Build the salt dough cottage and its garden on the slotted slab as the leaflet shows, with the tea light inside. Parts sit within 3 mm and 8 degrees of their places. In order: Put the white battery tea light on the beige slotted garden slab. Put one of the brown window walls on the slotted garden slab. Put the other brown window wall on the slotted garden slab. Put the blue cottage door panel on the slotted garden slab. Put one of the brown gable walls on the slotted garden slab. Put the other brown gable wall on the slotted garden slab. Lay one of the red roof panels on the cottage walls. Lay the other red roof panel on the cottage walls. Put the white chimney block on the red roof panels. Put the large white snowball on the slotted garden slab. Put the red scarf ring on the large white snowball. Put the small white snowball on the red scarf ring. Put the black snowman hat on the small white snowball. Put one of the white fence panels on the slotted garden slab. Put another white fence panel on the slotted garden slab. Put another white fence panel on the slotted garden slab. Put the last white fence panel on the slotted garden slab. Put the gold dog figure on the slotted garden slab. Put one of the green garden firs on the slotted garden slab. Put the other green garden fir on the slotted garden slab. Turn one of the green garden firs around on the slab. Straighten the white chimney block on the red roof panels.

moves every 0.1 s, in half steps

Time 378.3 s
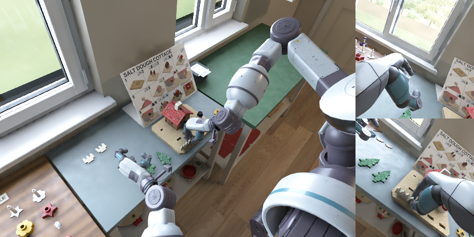C549 R529727406495600504420494560002t524549652i530573654m506570652e619622468 L466709374496546589597522493032t523478636i524406638m509445593e511706211

Rt500499500i500501500m500501500 L486492509489520509500t501498498i500501498m500501500
R500500500 L478492508486526512500t500499501i500501500m500500499
Ri500501500m500501500 L472492510484530516500t500497500i500503499m500500497
Rt500499500m500501500 L469492510484532516500t500500499i500500499m500499500
Rt500497500i500503500m500503500 L469492510484532516500m500500501
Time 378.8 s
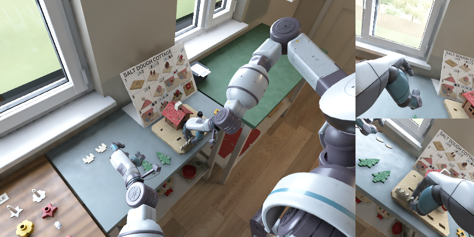C549 R529727406495600504420493560006t524546652i531575654m505572652e619622468 L460707377510557581589531467029t524476636i524408637m509445592e496686210

R500498500t500496500i500504500m500504500 L470490507484530516500
R500490500t500496500m500503500e499486498 L472492508486528514500e455420512
R500480500t499495500m500503501 L474492506488526513500e462430514
R500476500t498495501m500502502 L478494505491522511500e468440514
R500478500t498496501i499500500m500503502 L481494505492518509500e472448513
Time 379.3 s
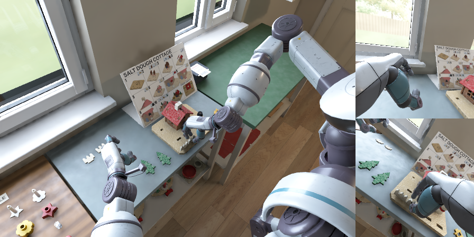C549 R529723406495600505420493560017t523540653i531578654m505577654e619619468 L455706378520567571575536445030t524477635i524407637m509445593e485666213

R500480500 L484496506491516508500e476454515
R500482500t499498500 L485496504491514508500
R500484500t499499500 L484496503492514506500
L488498505494514508500
R500496500 L485496504494514508500
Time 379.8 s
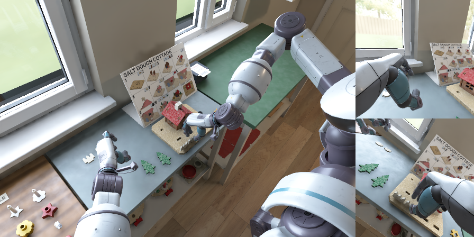C549 R529720406495600505420493560020t522537653i530578654m505578654e620616468 L451706380524573564564537433030t524477635i524407637m509445593e479655217

L485498504492514506500e483468517
L483496504492514506500e486478517
L484498506491516508500e487490519
L478494508489520512500
L478494511488526513500
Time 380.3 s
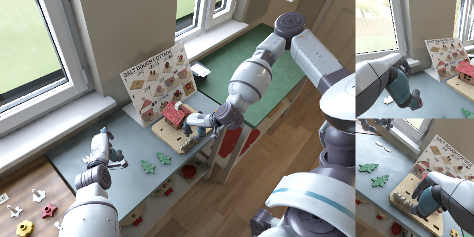C549 R529719406495600505420493560021t521537653i530578654m505578654e620616468 L447705381527580553550536421030t524477635i524407637m509445593e475650222

L476494512486528514500
L473494512484530516500
L472494513486532517500
L472496513486532517500
L472498513483530517500
